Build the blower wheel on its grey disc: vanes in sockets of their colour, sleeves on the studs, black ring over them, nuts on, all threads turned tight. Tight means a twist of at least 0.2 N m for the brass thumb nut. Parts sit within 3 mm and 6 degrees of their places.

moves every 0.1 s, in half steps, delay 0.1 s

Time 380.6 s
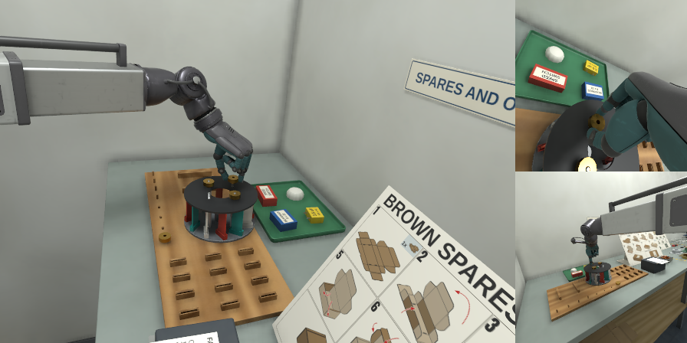C525 R493592432499600500599501490004t515529622i515564622m507533570r492529565l483531557e446540415

R503508499
R502508501
hold
R503500499
hold
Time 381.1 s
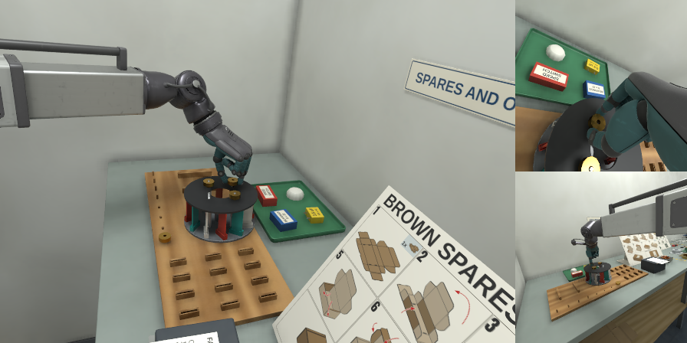C525 R493594432499600500599501490004t515529622i515564622m507533570r492529565l483531557e446541415

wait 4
R500500500500542500500
R498500499498584499500t502514496i502489498r500500498
R500500500498604499500t502514495i502487497l501500500
R500500500498606499500
R500500500499606502500
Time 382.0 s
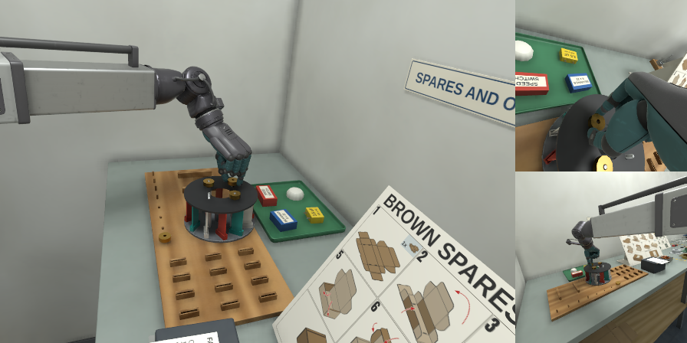C525 R492594432499600500584501446004t514529622i516564623m507533570r492529564l483531557e449541427

R500500500499606502500
R500500500499606502500
R500500500497592501500t501510497i501489498r500500499
R502500501499518502500t500503499i500496499
R503500499499438502500t500499500i501500500r499500500
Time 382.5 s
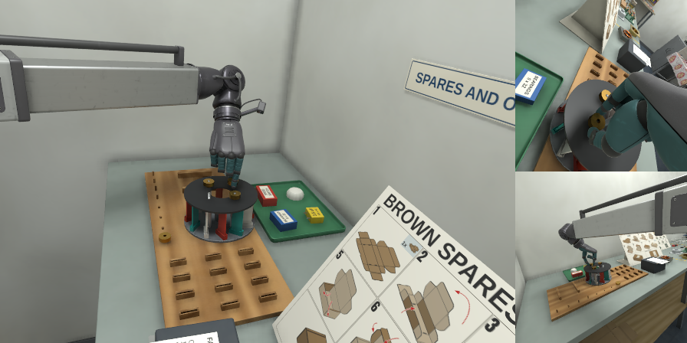C525 R492594432500600500509500400004t515530621i516565623m507533570r492529564l483531556e467541443

R499498497499396502500i501500500r499500500
R501500498500386500500t500499500r500500499
R501500498500384500500t500499500i499500500r500500499
R501500498501384498500t499497500i499502500
R500500500503384499500t499496500i499504500
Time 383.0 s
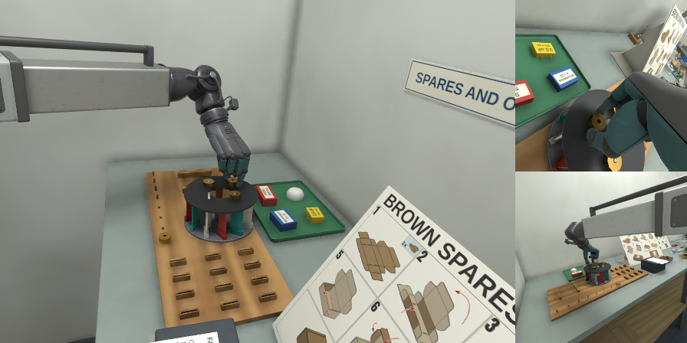C525 R492594432498600500570501429007t515528621i516567623m507533570r492529564l483531556e451541430

R501500498503384499500i500502500m500500501r500500501l500500501
R503498499503384499500t500498500i500502500m500502505r500501505l500500502
R503498497503384499500t500502501i500496500m499504517r499503513l499501514
R503498497503386499500t501505501i500495500m499503515
R503498497503386499500i500495499
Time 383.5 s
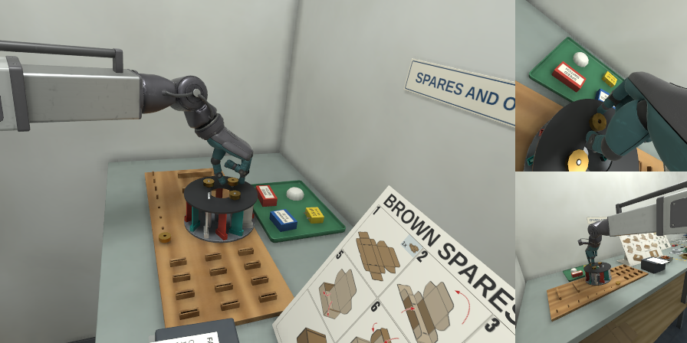C525 R492594432498600499597502524013t514524622i515570623m507534573r492529568l483531558e448541406

R503498499504384500500t500506500i500499500l500501504
R503498499504384500500t500506499i500501500
R504500501504384501500t500504499i501497500l500501501
R504500501502398501500t500509497i501491499m500499497r500499497l501500498
R506498500502474501500t501514495i502487497m500498496r500499496l502499496
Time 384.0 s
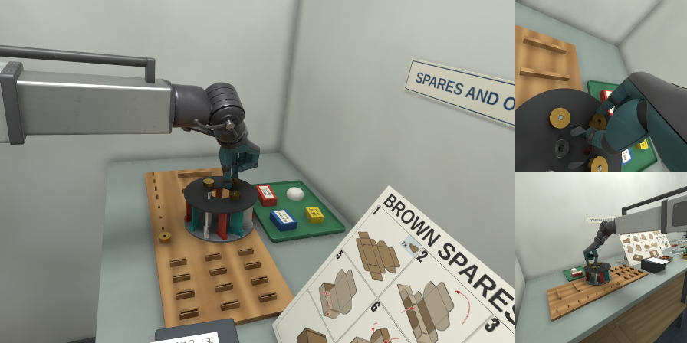C525 R492594432500600499520501598007t516529623i515567623m506536587r491532578l482532570e468541394

R504500500502560501500t499515495m500498496r500499496
R501500498502606501500m501498496r500499496l502499496
R501498498500614500500t499512495i501491498m501498496r500499496l501499496
R503498499500614500500t501513495i501489498m500499496r500499496l501499496
R504498500501614498500m500499496r500499496l501500496
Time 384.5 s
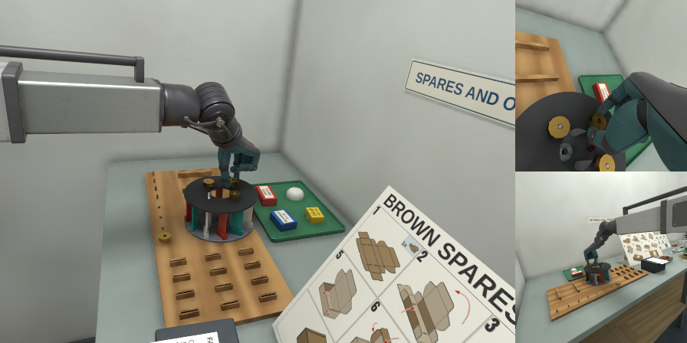C525 R492594432498600499558502582004t515531622i516566622m507533581r491530573l483530564e458541395

R503498499501614498500t502512496m500499496r500499496l501500497
R503498499499614497500m500499496r500499496l501500497
R503498499498616499500i501488497m500499496r500499496l500500498
R503498499498616499500
R503498499497616501500m500500497r500500496l500501499
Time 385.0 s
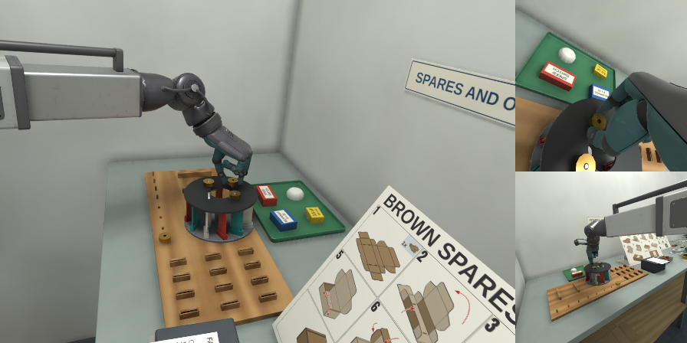C525 R492594432499600501600501494003t516530622i516565623m507532575r492529568l484530559e446541414

R501498498497616501500
R501498498497616501500
R501498498499616504500t502513496m500501498r500500497
R501498498499616504500
R501498498499600504500t501510497i501491498m500500499r500500498
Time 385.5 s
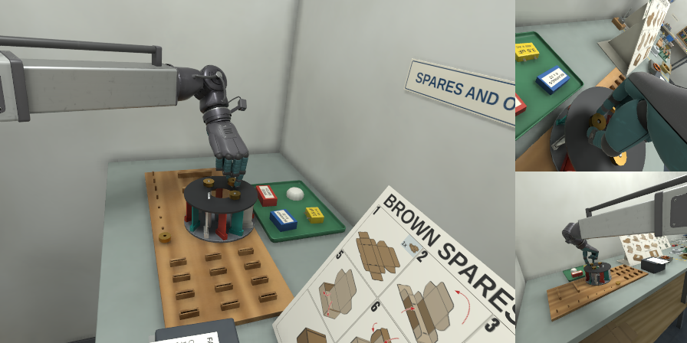C525 R492594432500600501546501411004t516530622i515565622m507532571r492529565l483531557e458541438

R500498500499524504500t500503499i500497500m500499501r500501500
R498498499499442504500t500499500i500501500r500500501
R497498497499396502500
R499498497500386500500
R501500498500384500500t499499500i500501500
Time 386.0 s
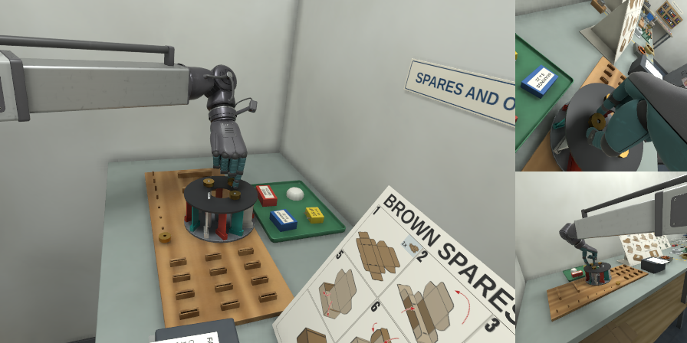C525 R492594432499600500545500411006t516529622i515567623m507532572r492529566l483531557e459541438

R501502498500384500500t500498500i500502500
R501502498502384501500
R501500498502384501500
R501500498502384501500t500497500i500501500m500502507r500500503l500500502
R503500499503386499500t499502500i500502500m499504515r499503512l499502514
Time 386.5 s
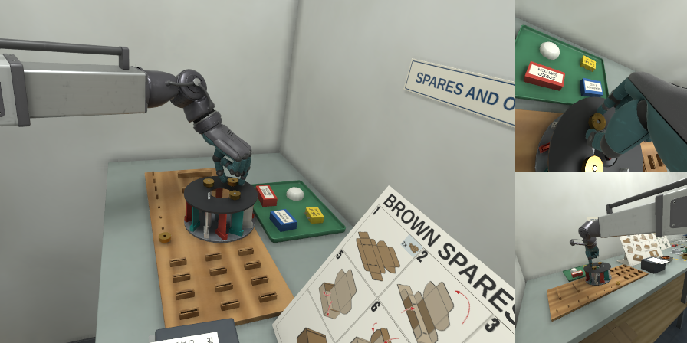C525 R492594432498600499600502493009t516527622i515569623m507532572r492529566l483531557e446541415

R503500497503386499500t499505500i500499500
R503500497502384501500i500499500
R503500499504384501500t500505500
R504498500504384501500t500499500i500499500m500501501l500500501
R504498500504384501500
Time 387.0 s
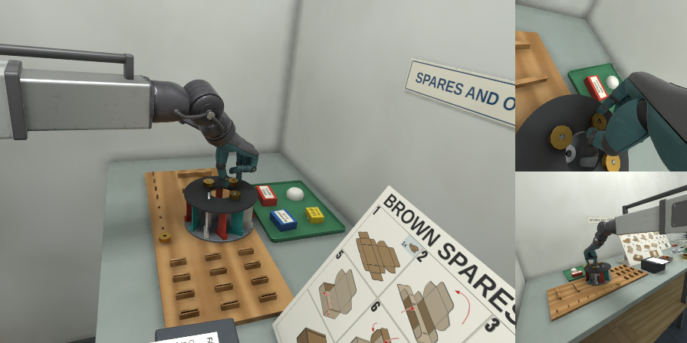C525 R492594432499600498558502582008t516529622i515569623m506536586r491532579l482533570e458541396

R504498501504398501500
R504500501504474501500
R502500501503558503500i499499500
R498500499501604503500
R500498500502614501500i500498500
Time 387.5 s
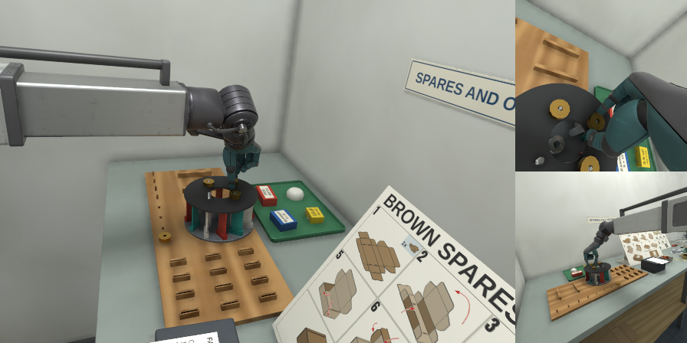C525 R492594432500600499520501598010t515527622i515568623m506536587r491532579l482532570e469541393

R503498499500616500500i500498500
R502498501500616500500i500497500
R502500501501616498500t500504499i500499500
R500500500499614497500t501509498i501494499m500499497r500499497l501500498
R503500499498614499500t502514496i502489498m500498496r500499496l501499496
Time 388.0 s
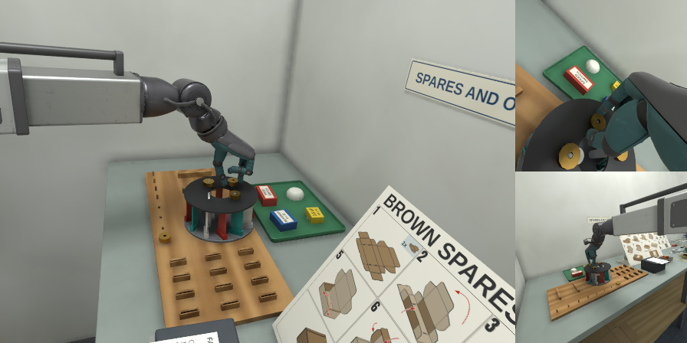C525 R492594432498600500594502534009t515528622i515567623m506536587r491532579l482532570e448541405

R503498499498616499500i502487497m500498496r500499496l502499496
R503500499498618499500t502513496i502486497m500498496r500499496l502499496
R503500499497618501500i501487497m501498496r500499496l502500496
R503498499497616501500m501499496r500499496l501499496
R502500501497616501500m500499496r500499496l501499496
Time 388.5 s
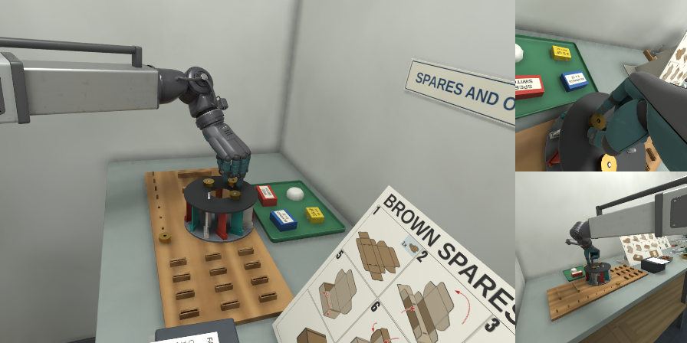C525 R492594432499600501577501437004t514530622i516565623m506534581r491530574l484531564e450541429

R500500500499616504500m500499496r500499496l500499496
R500498500499608504500m500499496r500499496
R500498500499570504500t503513496m500499496r500499496
R501498498499528504500m500499496r500500496l500501499
R501498498499506502500m500500496r500500496l500501499
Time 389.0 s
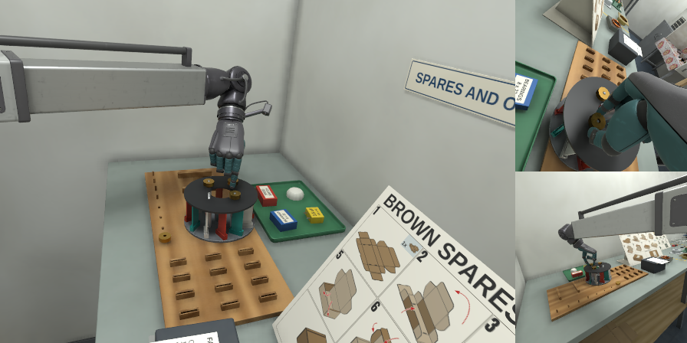C525 R492594432500600500498500400003t515531622i515566623m507532575r492529568l483530559e470542443

hold
Rm500500497r500500496
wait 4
R501498498
hold
hold
R501498498502454501500t501507498i501494499r500500499l501500500
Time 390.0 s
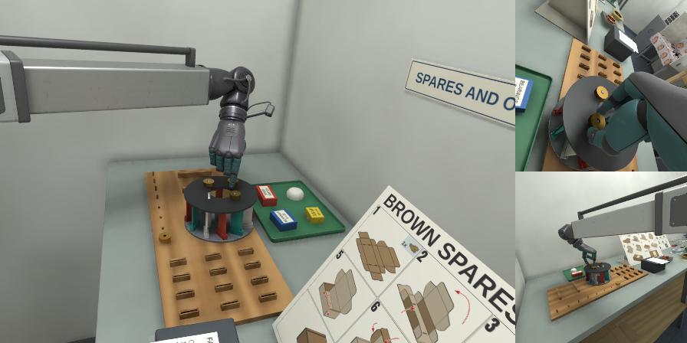C525 R492594432499600500496500400003t515530622i515565623m507532570r492529564l483531557e471542444

R501498498502410501500t501500500i500499500r500500501l501500500
R499496497500388500500t500499500i500501500r499500500l500500501
R501498498501386498500t499499500r500500499l500500501
R501500498501384498500r500500499
R501500498501384498500t499499500i500501500
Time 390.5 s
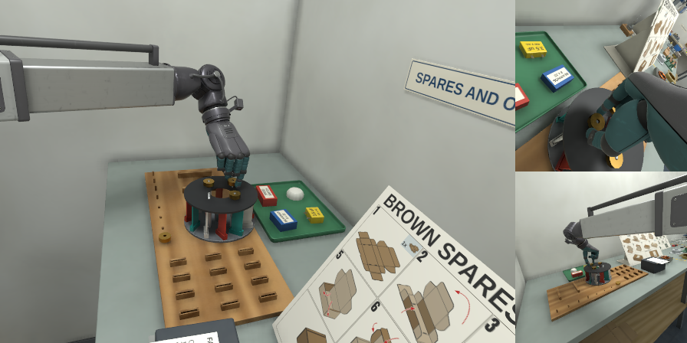C525 R492594432498600500562501422006t516528622i515567623m507532570r492529565l483531557e455541434

R502500501501386498500t499497500i500503500
R503500499503386499500
R501500498503384499500t500497500i500502500m500500503r500500503l500500502
R501500498503384499500t500503499m499504517r499503513l499502514
R503500499504386500500t500507499i500498500
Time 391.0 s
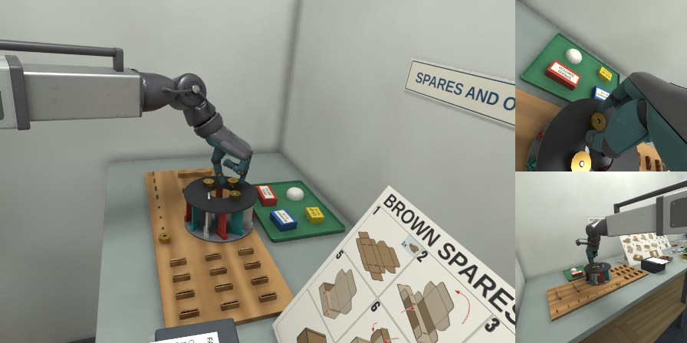C525 R492594432498600498597502524011t515525622i515570623m507532572r492529567l483531558e446541410

R503500499504386500500t500506500
R503500499504386500500t500504500
R504500500504384501500t500498500i500498500
R504500501504384501500t500501499i500501500
R504498501504400501500t500507498i501496500m500500499r500499498l501500499
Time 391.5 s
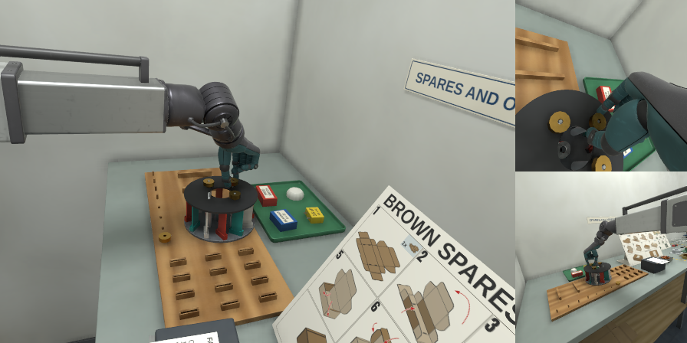C525 R492594432500600499530501596008t516529622i515568623m506536587r491532578l481532570e463541394

R504498500501476503500t500513496i501491498m500498496r500499496l501499496
R502500501501560503500t500515496i501488498l502499496
R500500500501604503500m500498496r500499496l502499496
R500500500500614500500t501515496m501498496r500499496l502500496
R502500501500616500500m501498496r500499496l501499496
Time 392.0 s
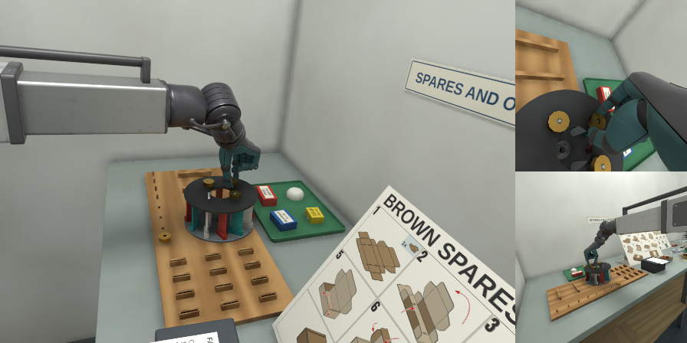C525 R492594432498600499548501588004t515531622i515566623m506534582r491530574l483531565e463541394

R502500501501616498500t503513495i502489497m500499496r500499496l501499496
R504500501501616498500i502488497m500499496r500499496l500499496
R504500501498616499500m500499496r500499496
R504500500498616499500m500499496r500499496l500500498
R503500499498616499500i501489498m500499496r500500496l501501498
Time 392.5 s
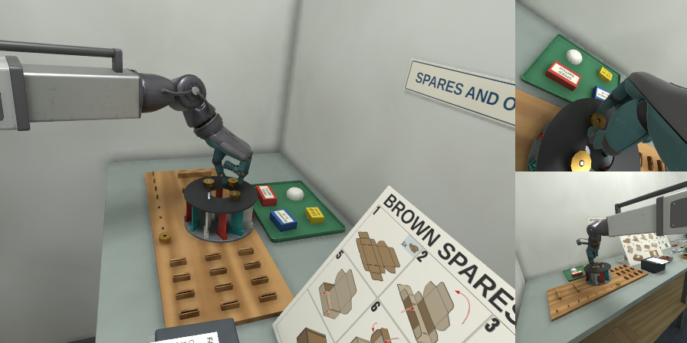C525 R492594432498600500599502514003t515531622i516566622m507532577r491529569l483530559e446541409

R503500499498616499500m500500497r500500496
R503498499496616499500
R503498499497616501500m500501498r500500496
R503500499497616501500
R503500499497618503500
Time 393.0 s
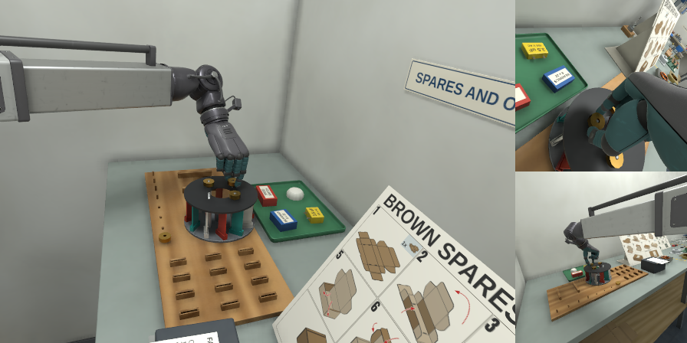C525 R492594432500600501555501416003t516531622i516566623m507532572r492529565l484531556e454541433

R503498499497602503500t502511497i500492498m500500499r500500498
R503498499499524502500t501504499i500497499m500499500r500500499l500500501
R501500496499442502500t500499500i501500500m500500501r500500501l500500501
R500498496499398502500i501500500l500500501
R501498498500386500500t499500499i500501500l501500500
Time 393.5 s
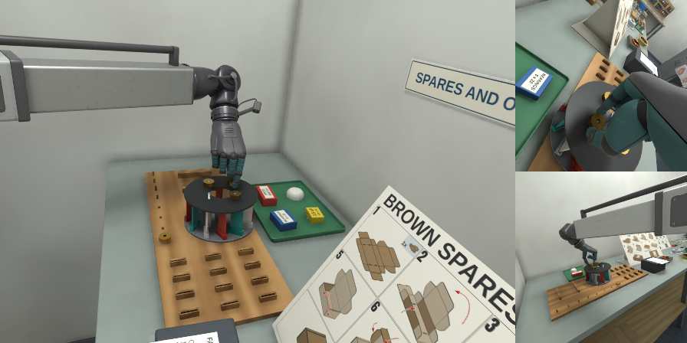C525 R492594432499600500536500407006t517529622i516567623m507532571r492529566l483531556e463541441

R501500498500384500500t499500499r500500499
R501500498501384498500t499498500i500503500
R501500498503386499500i500502500
R501500498503386499500i500501500
R503502499503386499500t500497500m500501507r500501504l500499505
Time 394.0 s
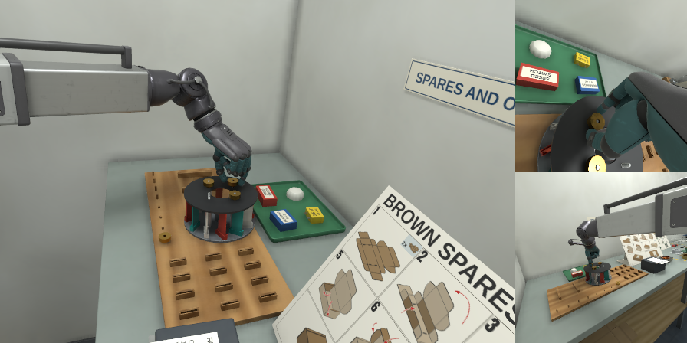C525 R492594432498600499596501473009t516527622i516570623m507532572r492529566l484531556e446541420

R503502499503384499500t500501500i499504500m499504515r499503512l498501515
R503500499503384499500t500505500i499500500
R504498500502386501500t500505500l499502509
R504500500504386501500t500504500
R504500501504386501500t500499500
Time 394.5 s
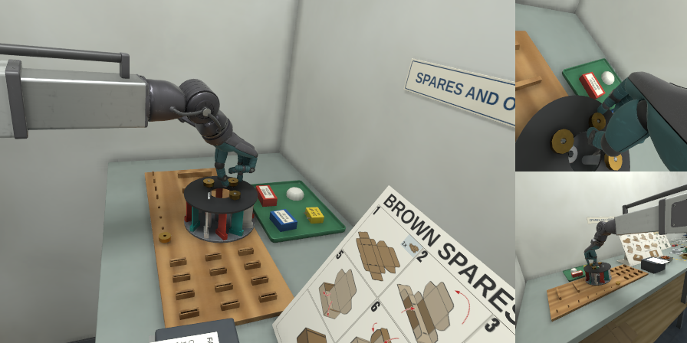C525 R492594432499600498565502576009t516529622i515570623m506536586r491532578l482532570e453541398

R504500501504384501500t499499500
R504498501503400503500i500499500
R504500500503476503500
R502500501501558503500
R498500499501604503500i500499501
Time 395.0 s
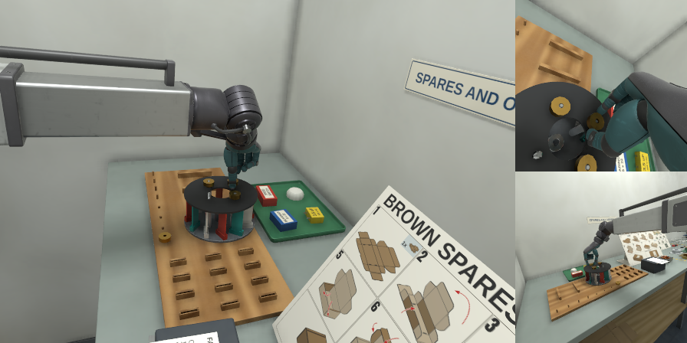C525 R493594432500600500511500599010t515528622i515569623m506536587r491532578l482532570e473541394

R500500500502614501500
R500500500500616500500i500498500
R502500501500616500500i500495500
R502498501500616500500i500494499
R502500501498616499500t500505499i500496500m500500499
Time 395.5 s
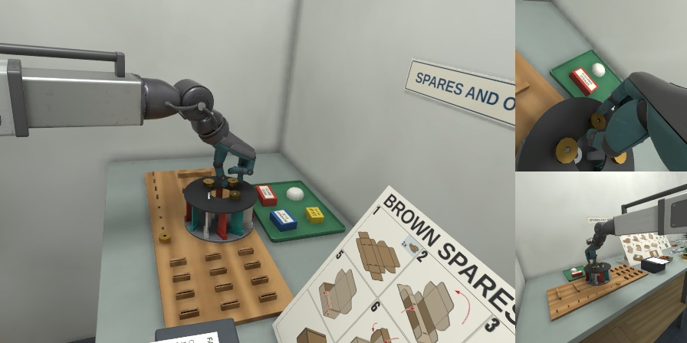C525 R492594432498600500585502552009t515528622i515568623m506536587r491532578l482532570e450541401

R502500501498616499500t501509497i501491498m500499497r500499496l501500498
R503500499499616497500t501514495i502486497m501498496l502499496
R503498499498616499500t502512496m501498496r500499496
R503498499497616501500m500498496r500499496l502499496
R502500501497618501500m500498496r500499496l501499496
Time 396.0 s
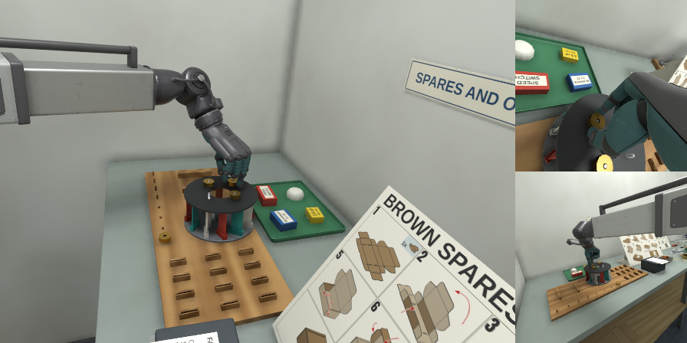C525 R492594432499600501589501455005t515530621i515566623m507534583r491531575l483531566e448541424

R502498501497618501500t502513496m500499496r500499496l501499496
R502498501497618501500m500499496r500499496l501500496
R503498499497608503500m500499496r500499496
R501498498497570503500m500499496r500499496l501500498
R501498498499530502500m500499496r500499496l500500498
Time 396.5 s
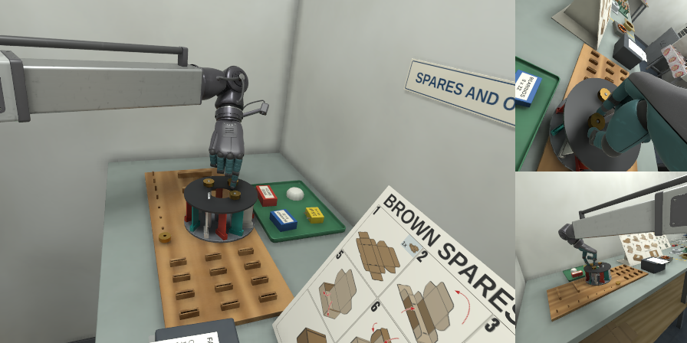C525 R492594432500600500502500400004t514530622i515565623m507532576r492529569l484530560e468542442

hold
Rm500500497r500500496l500501499
R503498499499492502500t502510497i501491498
R501498498499454502500t500503499i500497499m500500501r500500499
R501498498500414500500t500499500i500501500r500500502l500499501
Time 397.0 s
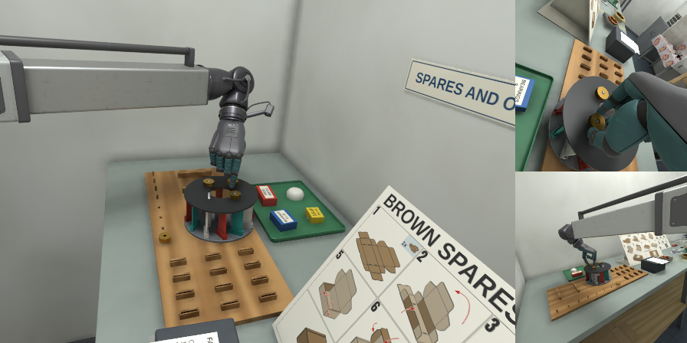C525 R492594432499600500501500400004t515530622i515565622m507532572r492529566l483531557e471542443

R501498498501392498500
R500498500501386498500t499499500i500501500
R501500498501384498500
R501500498501384498500t499498500i500502500
R501500498503384499500t500498500
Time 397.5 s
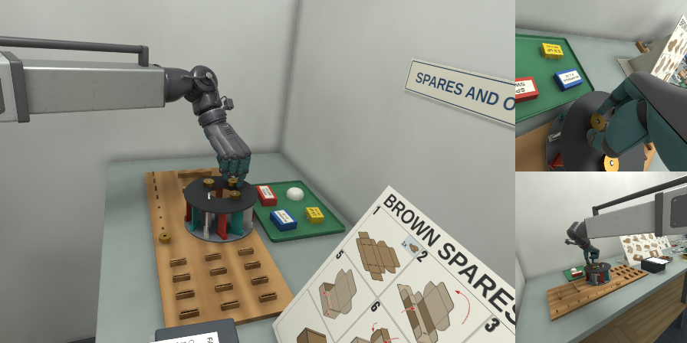C525 R492594432498600499583501445007t515527622i515567622m507532574r492529568l483530558e451541430

R500500500502386501500m500500501l500500501
R503500499503386499500t501498500i500502500m500501503r500500503l500501505
R503500499503386499500t501502500i500503500m499504513r499503510l499503513
R503500499503386499500t501505500i500499500
R503500499504384500500t500505500i500499500
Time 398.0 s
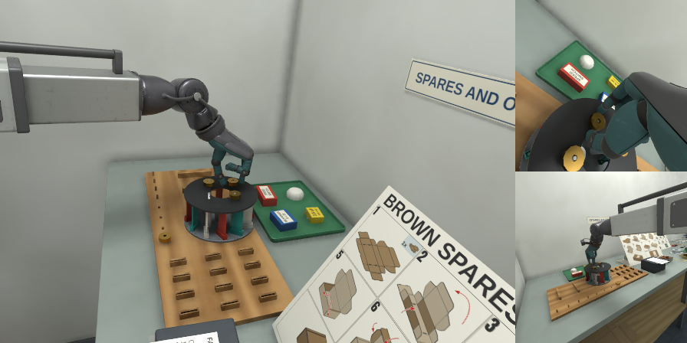C525 R492594432499600498590502543011t515527622i515571623m506534582r491530575l482531566e448541406

R503500499504384501500t500504500i500499500
R504498500504386501500t500504500i500499500
R504498501504384501500t499499500
R504498501504398501500
R504500501504476501500
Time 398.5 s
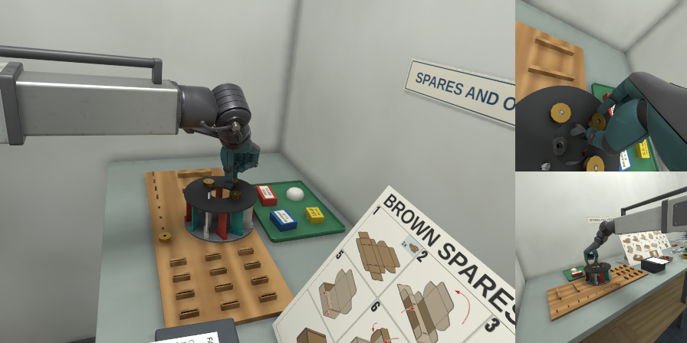C525 R492594432500600499510501599008t516529622i516569623m506536587r491532579l482532570e468541394

R502500501501560503500i499499500
R498500499501606503500
R500500500502614501500i500499500
R500500500500616500500i500498500
R500498500500616500500t501503499i501499500m500500499
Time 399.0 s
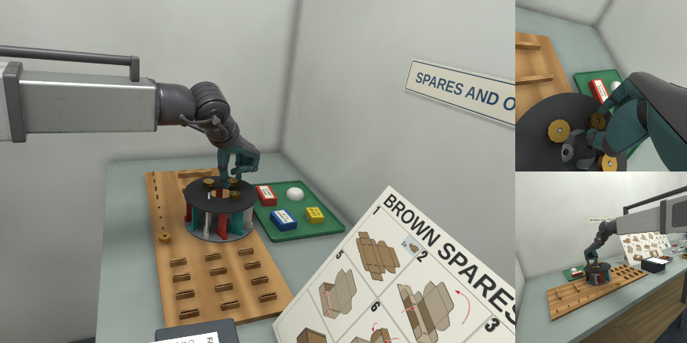C525 R492594432499600500565501576009t515528622i515568623m506536587r491532579l482532570e458541395

R501498503501616498500t501509498i501494499m500500497r501499497l501500498
R502500501499616497500t502513496i502489498m501498496r501499496l502499496
R502500501498616499500t501513496i501488498m501498496r500499496
R504498501498616499500t502512496m500498496r500499496l502499496
R504500500498616499500i501488497m500498496r500499496l501499496
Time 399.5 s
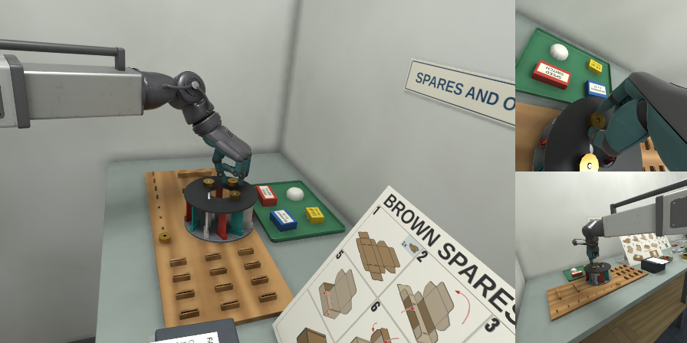C525 R492594432498600500599502484004t514531621i516567623m507534583r492531575l483531566e446541414

R503500499498618499500t503513496m500499496r500499496l501499496
R503500499498618499500i501489498m500499496r500499496l501499496
R502500501497616501500i501490498m500499496r500499496l501500496
R503498499497616501500m500499496r500499496
R503498499497602501500t502510497i501492498
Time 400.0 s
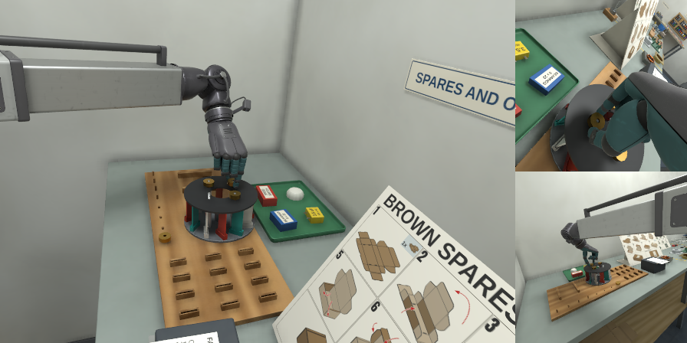C525 R492594432500600501537501407003t514531622i515566623m507532577r492529570l484530560e458541437

R503500499499526502500t500503499i500497500m500500501r500500501l500500501
R503500499499442502500t500499500i500501500r500501502
R500498496499398502500m500501502l500500502
R501500498500386500500t500499500
R501500498500384500500i500501500
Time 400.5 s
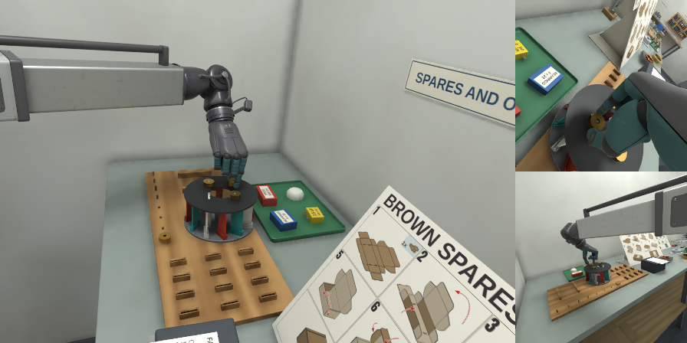C525 R492594432498600500554501416007t515528622i515567623m507533577r492530571l484530560e459541438

R501500498501386498500t500498500i500503500
R503500499503386499500t500497500i500503500
R503500499503386499500m500500501r500500501l500500501
R502500501503386499500t500497500m500501504r500501503l499501504
R501500498503384499500t501503500i500497500m499503509r499502507l498502510
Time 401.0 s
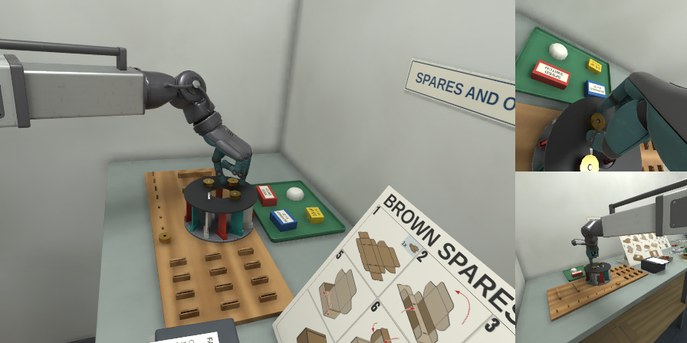C525 R492594432498600499600502503011t514525622i515570623m507533578r492530571l484530561e446541415

R503500499504386500500t501506500i500495500l499502509
R504500500504386500500
R504500500504386501500t500505500i499500500m500501502
R504498500504384501500t500501499i500497499
R504498501504384501500t499507498i501491499m500500498r500499497l500500499
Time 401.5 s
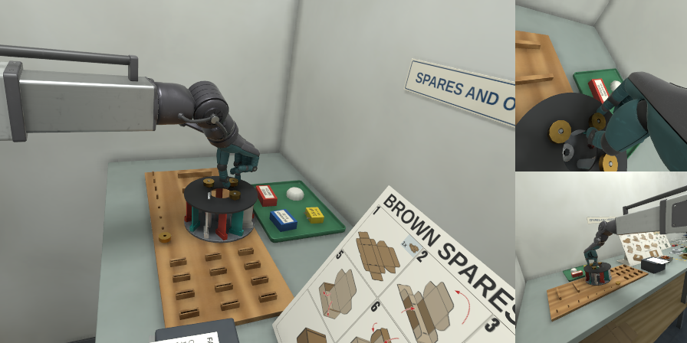C525 R492594432500600498549502587008t516529622i515568623m506536587r491532579l482532570e458541396

R504498501504400501500t500512496i502486498m500498496r500499496l501499496
R502500501501476503500t501514495i502486497m500498496l502499496
R502500501501560503500t501515495i502486497m501498496r500499496l502500496
R500500500501604503500m501498496r500499496l502500496
R500500500502614501500m500499496r500499496l501499496
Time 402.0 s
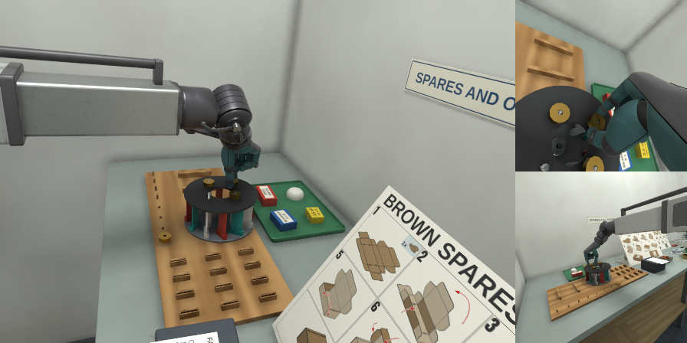C525 R492594432500600499529501596004t515530622i515565623m507534582r491531574l483531565e468541393

R503500499500616500500m500499496r500499496l501499496
R503500499500616500500m500499496r500499496l500499496
R502500501500616500500i502485497m500499496r500499496
R502500501498616499500m500499496r500499496l500500498
R503500499498616499500m500499496r500500496
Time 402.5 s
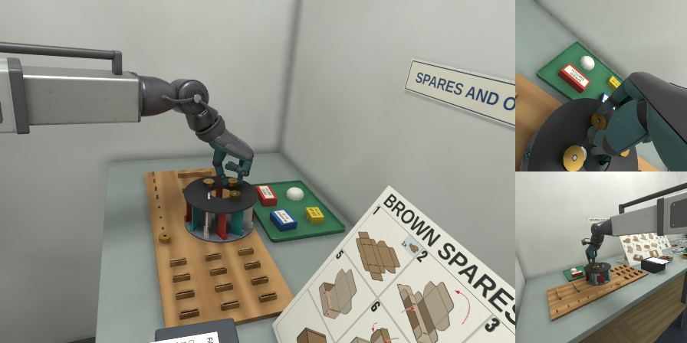C525 R492594432498600500597502524003t515531622i515566623m507532576r491529569l484530559e448541405

R503500499498616499500m500500496r500500496l500501499
R503500499498616499500
R503500499497616501500t502514496i502487497m500500497r500500496
R500500500497618501500
R500500500497618501500
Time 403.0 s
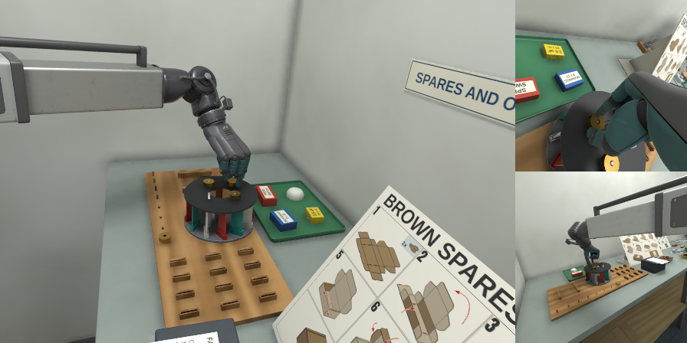C525 R492594432499600501571501430004t515530622i516565623m507532571r492529565l483531557e450541429

R500500500497616503500
R503498499499608504500
R502498501499570504500
R500498500497530501500
Rt503514495
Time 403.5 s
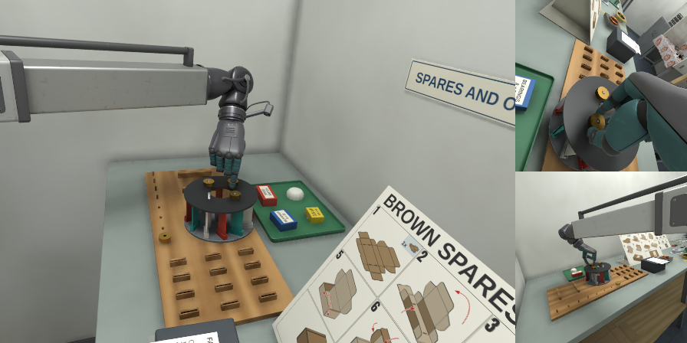C525 R492594432499600500497500400003t515530622i516565623m507532570r492529565l483531556e470542443

R501500498499500502500
hold
hold
R501498498502456501500t502511497i501490498
R501498498502410501500t500504499i500497499r500500499l501500500
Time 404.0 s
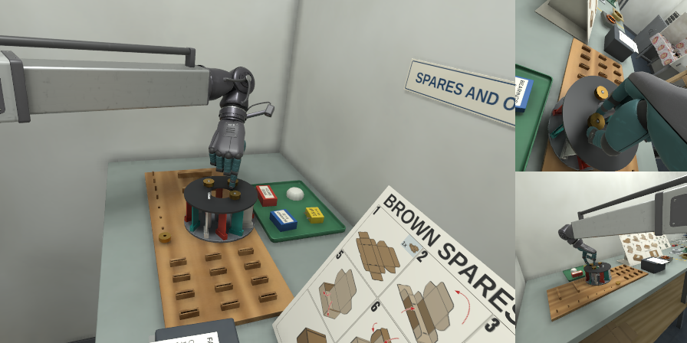C525 R492594432499600500499500400003t516530622i516565623m507532570r492529565l483531556e471542444

R501498498500388500500t500499500i501500500r500500501l501500500
R503500499501384498500i501500500r499500500l500500501
R503500499501384498500t499499500i500501500r500500499l500500501
R501500498501384498500t499499500r500500499
R501500498501384498500t499498499i500503500
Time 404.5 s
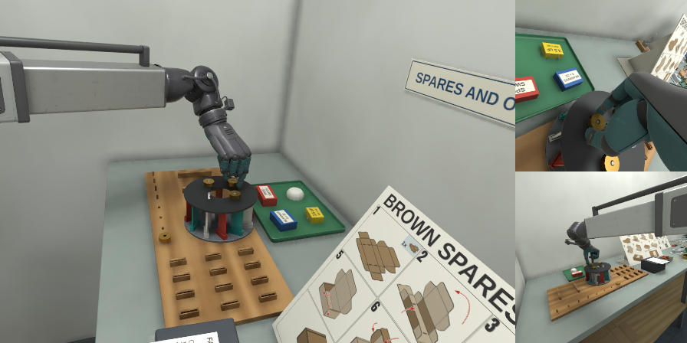C525 R492594432498600500577501436006t517528622i516567623m507532570r491529566l483531556e451541430

R501500498503384499500t499497499i500503500
R500500500503384499500i500502500
R501500498503386499500t499502500i499502500m499504517r499502512l499502514
R503498499504386500500t499504500i499499500
R504498500504386500500
